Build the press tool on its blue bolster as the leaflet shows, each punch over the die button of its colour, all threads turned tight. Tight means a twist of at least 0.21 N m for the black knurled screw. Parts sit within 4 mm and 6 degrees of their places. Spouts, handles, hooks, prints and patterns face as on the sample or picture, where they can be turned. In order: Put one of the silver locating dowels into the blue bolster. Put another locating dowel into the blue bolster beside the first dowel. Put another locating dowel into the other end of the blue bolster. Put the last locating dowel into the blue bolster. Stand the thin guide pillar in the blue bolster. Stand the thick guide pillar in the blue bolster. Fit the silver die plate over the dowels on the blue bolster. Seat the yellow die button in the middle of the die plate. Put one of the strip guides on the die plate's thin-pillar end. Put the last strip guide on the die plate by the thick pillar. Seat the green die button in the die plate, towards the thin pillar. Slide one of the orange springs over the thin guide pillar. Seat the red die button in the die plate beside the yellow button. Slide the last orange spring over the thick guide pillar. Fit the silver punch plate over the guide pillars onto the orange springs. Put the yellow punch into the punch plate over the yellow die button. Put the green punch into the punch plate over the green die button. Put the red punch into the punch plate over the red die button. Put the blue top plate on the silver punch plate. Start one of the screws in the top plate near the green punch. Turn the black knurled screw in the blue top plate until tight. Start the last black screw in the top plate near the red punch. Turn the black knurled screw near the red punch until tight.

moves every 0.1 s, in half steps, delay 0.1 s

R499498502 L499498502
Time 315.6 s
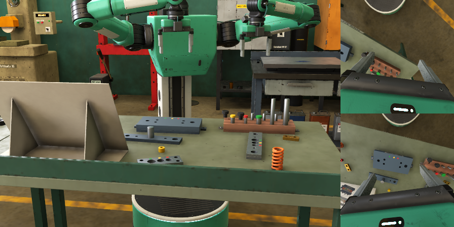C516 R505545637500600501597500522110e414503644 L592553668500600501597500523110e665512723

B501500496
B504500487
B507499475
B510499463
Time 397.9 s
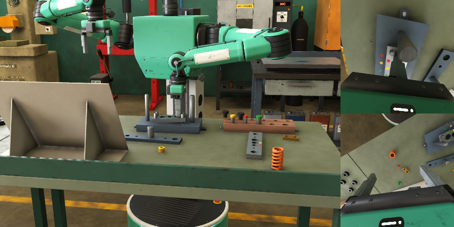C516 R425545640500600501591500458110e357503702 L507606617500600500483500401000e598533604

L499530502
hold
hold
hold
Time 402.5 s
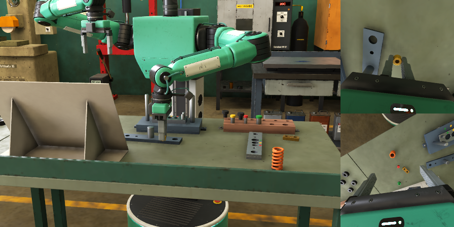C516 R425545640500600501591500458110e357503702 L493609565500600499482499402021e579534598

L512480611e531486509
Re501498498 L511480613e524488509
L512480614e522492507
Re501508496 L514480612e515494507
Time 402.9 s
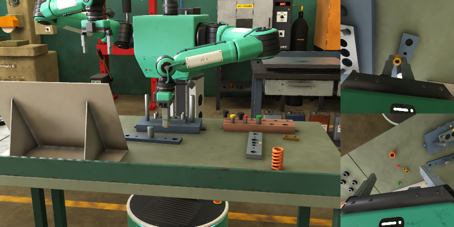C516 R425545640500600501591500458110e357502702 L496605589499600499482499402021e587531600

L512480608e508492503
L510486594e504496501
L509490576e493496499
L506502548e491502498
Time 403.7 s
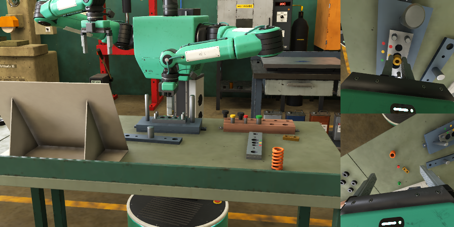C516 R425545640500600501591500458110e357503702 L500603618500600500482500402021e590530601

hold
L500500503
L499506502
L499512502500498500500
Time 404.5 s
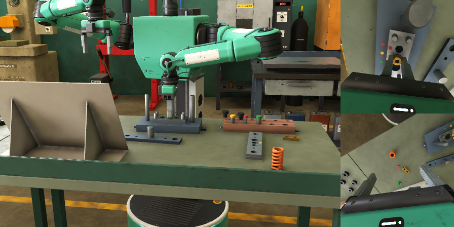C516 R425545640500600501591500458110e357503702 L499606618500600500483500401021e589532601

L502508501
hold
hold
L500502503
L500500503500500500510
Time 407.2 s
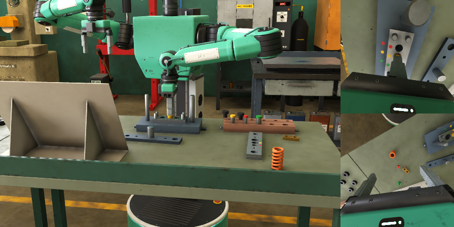C516 R425545640500600501591500458110e357503702 L499605618500600499483499401000e589532601

L502536501
L503530502
L503532502
hold
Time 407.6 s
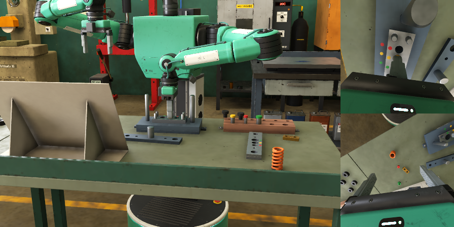C516 R425545641500600500591500458110e357503702 L499607618500600499483499401000e589533600

hold
L502520501
L499502502e496496499
L489470501e492480497
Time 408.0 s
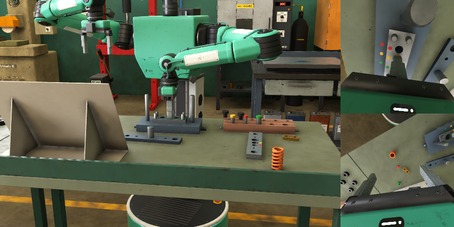C516 R425545640500600501591500458110e357503702 L499607618500600500483500401000e589533600

L473434499500498503500e484466495
L457410497499494504500e465458493
L444408494499492504540e455456490
L433418491499492504540e443464488
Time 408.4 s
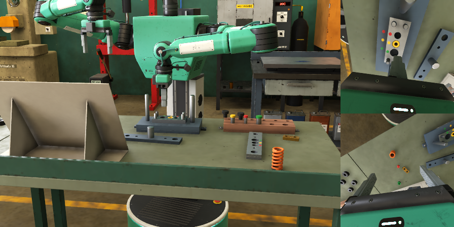C516 R425544640500600501591500458110e357503702 L492593617499600500486499401000e584527599

L423430488499492504540e433468488
L411458486499490507540e423482488
L403486485499488507524e417494489
L400512482499488507500
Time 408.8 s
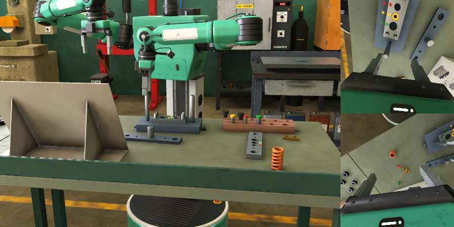C516 R425545640500600501591500458110e357503702 L473581613495600499493499400075e570520597

L401534483498488509500
L406548484498488509500
L408554484499488507500
L410556482499488507500
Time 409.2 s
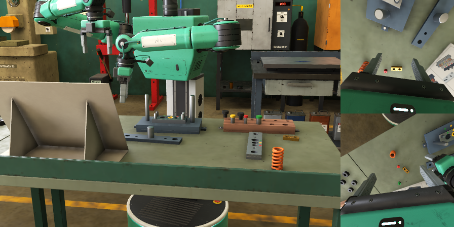C516 R425545640500600501591500458110e357503702 L451588610490599498503499400075e551524595

L410556482498488509500e423536508
L410556482498488509500e422538512
L411556484499490507500e419540515
L421554487499490507500
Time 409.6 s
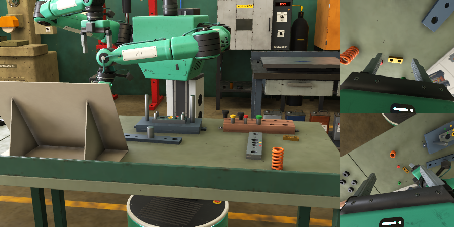C516 R425545640500600501591500458110e357503702 L431601606485599497512499401075e533531597

L433546488499492507500
L461538492
L485528496500498503500
L498516499
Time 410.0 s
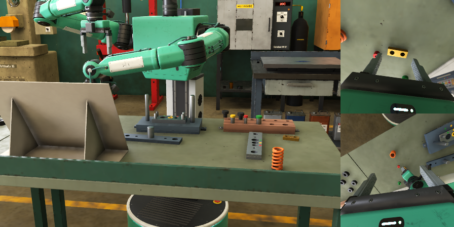C516 R424545640500600501591500458110e357503702 L418610604482598497517500401075e521539601

hold
hold
hold
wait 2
L506500499
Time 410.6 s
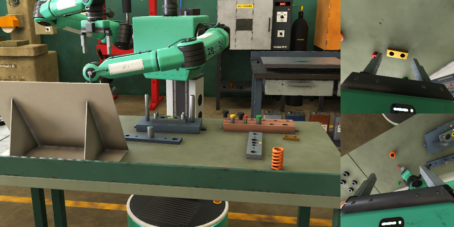C516 R425545640500600501591500458110e357503702 L418612604482598497517500401075e520540601

hold
hold
hold
R495506509 L501490508
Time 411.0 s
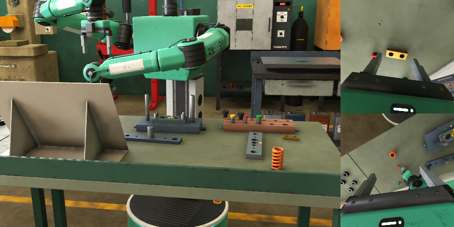C516 R425545640500600501591500458110e357503702 L418612603482598497517500401075e521541601

R485514519 L499486517
R470526532 L495486532
R456540547 L494490541499502502500
R446550556 L497502530
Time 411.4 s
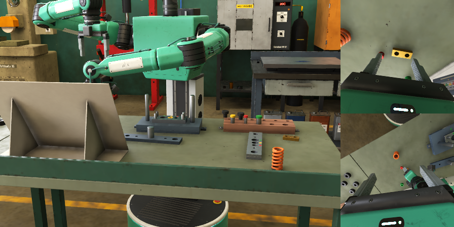C516 R419550645500600501591500458110e354506707 L417610608482598497517500401075e520540601

R442554561e461540582 L500512516500500500500e492502504
R441556563e466538588 L502510507
R439554561
R440554560
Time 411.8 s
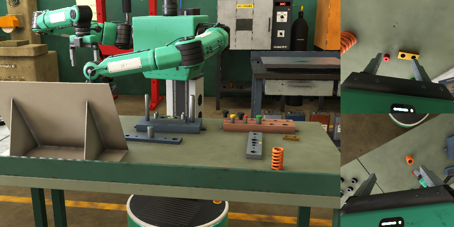C516 R406562659500600500591500458110e346515725 L417612611481598497516500401075e519539602

R440554560499500502500
R441556563
R441554563
R447550555
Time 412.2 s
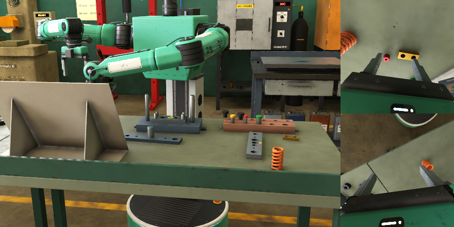C516 R392575672500600500591500458110e342525747 L417612611481598497516500401075e519539602

R457544545
R476536527
R491526511
R499512502
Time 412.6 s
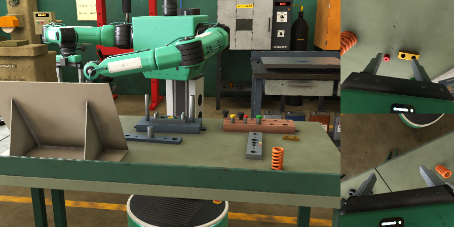C516 R384584681500600500591500458110e343531763 L417612611481598497516500401075e519540602

R502502501
hold
hold
hold
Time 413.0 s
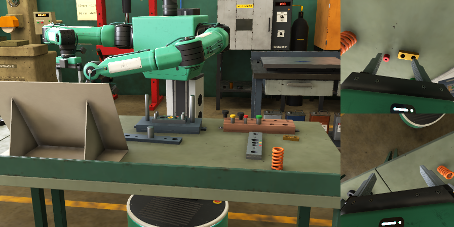C516 R383586681500600500591500458110e343531764 L417612611481598497516500401075e519540602

hold
R504496501
hold
R504496501
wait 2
L504492495
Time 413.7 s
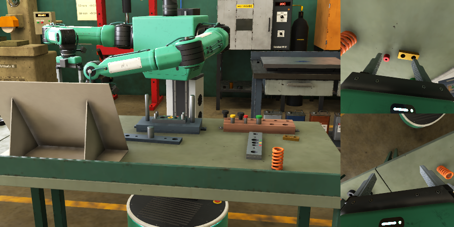C516 R384585681500600500591500458110e343531764 L417612611481598497516500401075e519540602

L505486487
L508486473
L508492463
L508504471
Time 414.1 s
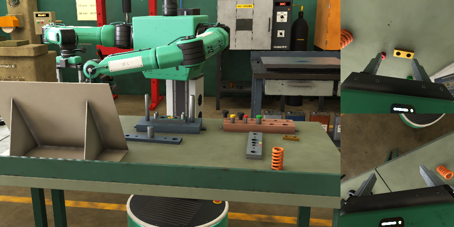C516 R384585681500600500591500458110e343531764 L418610607481598497516500401075e520539601

L505512487
L502508497
hold
hold
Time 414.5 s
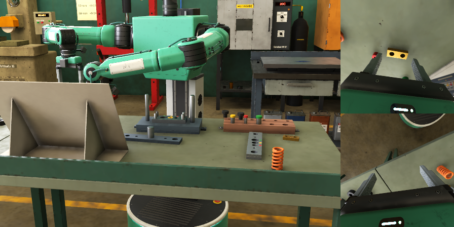C516 R384585681500600500591500458110e343531764 L418611604481598497516500401075e521540601

L503498502500502500500
hold
hold
L503512500
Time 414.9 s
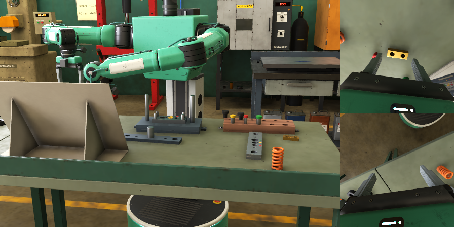C516 R384585681500600500591500458110e343531764 L418611604481598497515500401075e521540601

L503524500
L503528500500498500500
L502524501
L502514501
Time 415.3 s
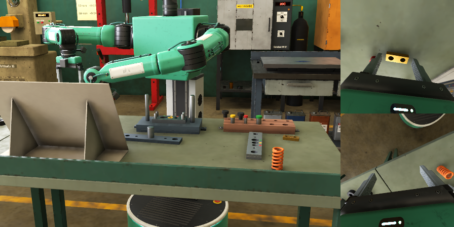C516 R384585681500600500591500458110e343531764 L418617604482598497516500401075e520543601

hold
hold
L504498501499500502460
L504498501500500500460
L503498500500500500460
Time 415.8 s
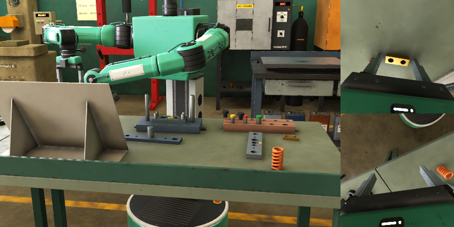C516 R384585681500600500591500458110e343531764 L418618604481598497516500401068e520544601

L502498501500500500490
L502498501500500500490
L502498501500500500490
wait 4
L503486502
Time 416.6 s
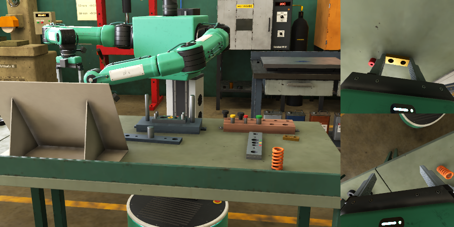C516 R384585681500600500591500458110e343531764 L418618604482598497516500401056e520544602

L506472502e501482498
L515454504500502500500e515474494
L531442509500504500500e527468488
L554440515500508500500e549468483
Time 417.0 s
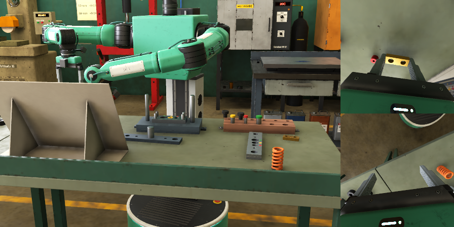C516 R384585681500600500591500458110e343531764 L419613604482598497516500401056e522541601

L574442520500512500500e567466479
L584444523500512500500e575464482
Re501496496 L588446524501512498500
L588444524501512498500
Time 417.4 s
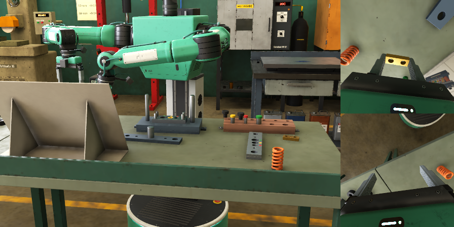C516 R384585681500600500591500458110e343531764 L434600608481598498508499400056e536533596

L588444524501512498500
L588444524501512498500
L588446524500514500500
L591450526500514500500
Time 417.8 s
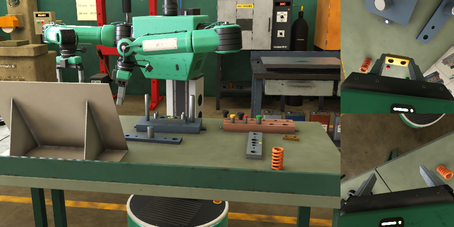C516 R384585681500600500591500458110e343530764 L453588612481598500499500400056e554526595

L594458526501512498500e585478511
L595472524501512498500
L593488524500514500500
L576500519500512500500
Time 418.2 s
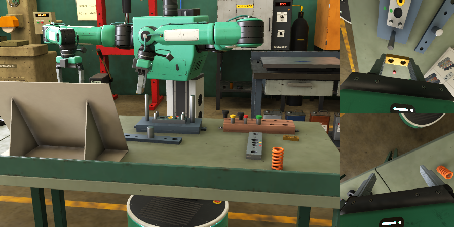C516 R384585681500600500591500458110e343531764 L473580618482598502490500401056e574522597

L554510515501508498500
L529530508
L510548503
L503562500e500526497
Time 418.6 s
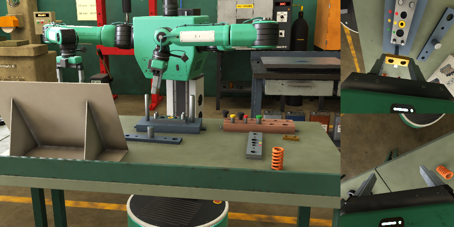C516 R384585681500600500591500458110e343531764 L485583621482598503483500401056e586525600

L503568500
L502554501
L502532501
L502514501
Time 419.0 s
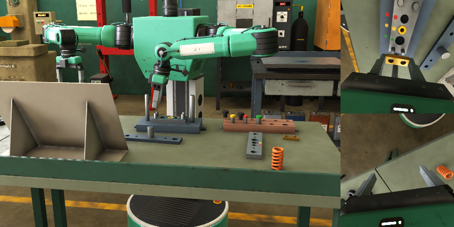C516 R384585681500600500591500458110e343531764 L485596621482598503483500401056e586531599

hold
hold
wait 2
L504506501
L504514501
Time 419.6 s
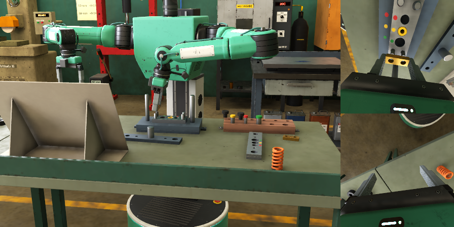C516 R384585681500600500591500458110e343531764 L485598621482598503483500401056e585532599

L503516500
L502516501
L502516501
L503518502
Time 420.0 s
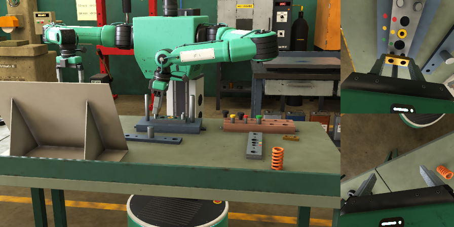C516 R384585681500600500591500458110e343531764 L485602620482598503483500401056e585534599

L504522501
L504526501
L503526502
L503524502
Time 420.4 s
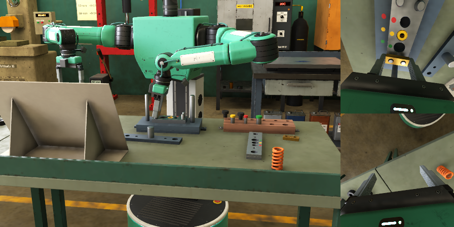C516 R384585681500600500591500458110e343531764 L485605620481598503483500401056e585537599

L504524501
L504530501
L504532501
hold
